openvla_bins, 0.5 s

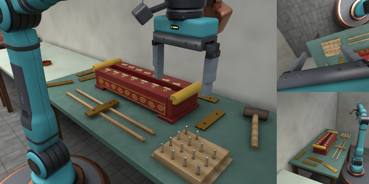R 84 -23 433, 3 90 43, -65 -31 70, 110. Camera 1280, -3 -90 -43

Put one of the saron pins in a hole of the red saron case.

127 141 154 128 126 128 105
